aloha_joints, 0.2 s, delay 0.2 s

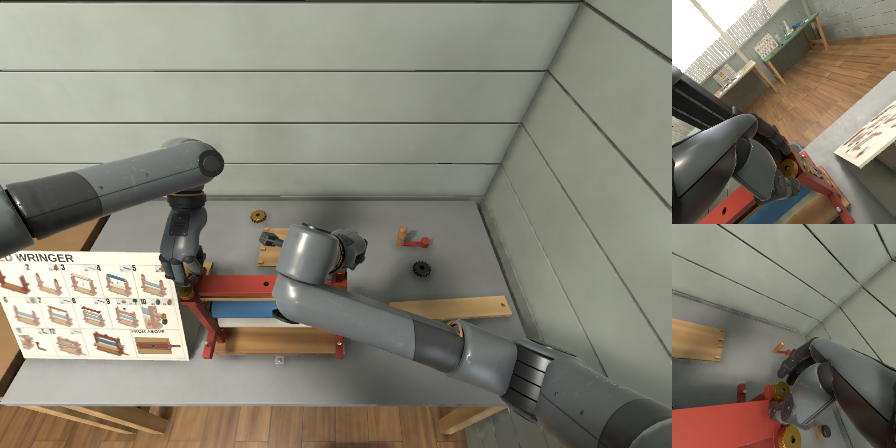R joints 29 16 -62 105 -3 -110 99, 479 -8 286, 0 0 -100, 83 -57 0, 35, tips 17 20 123, 26 72 125, 6 72 124, -13 41 64. L joints 57 61 -69 93 101 -106 -142, 477 293 291, 0 0 -100, 100 -10 0, 35, tips 17 -21 124, 26 -72 125, 6 -71 124, -13 -40 65. Torso joints 861. Base. Head 0 50. Camera 127 0 851, 64 0 -77, 0 -100 0
[0.990, 1.065, -1.201, 1.624, 1.769, -1.842, -2.477, 0.36, 0.017, -0.021, 0.124, 0.026, -0.072, 0.125, 0.006, -0.071, 0.124, -0.013, -0.040, 0.065, 0.509, 0.287, -1.086, 1.841, -0.061, -1.926, 1.725, 0.37, 0.017, 0.020, 0.123, 0.026, 0.072, 0.125, 0.006, 0.072, 0.124, -0.013, 0.041, 0.064, 0.861, 0.000, 0.000, 0.000, -0.002, 0.881]

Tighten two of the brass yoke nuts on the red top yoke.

[0.952, 1.108, -1.135, 1.598, 1.881, -1.766, -2.263, 0.37, 0.016, -0.021, 0.124, 0.026, -0.072, 0.125, 0.006, -0.073, 0.125, -0.013, -0.040, 0.066, 0.521, 0.438, -1.120, 1.973, 0.006, -1.738, 1.521, 0.36, 0.017, 0.021, 0.123, 0.026, 0.072, 0.125, 0.006, 0.072, 0.124, -0.013, 0.040, 0.067, 0.860, 0.000, 0.000, 0.000, -0.001, 0.881]
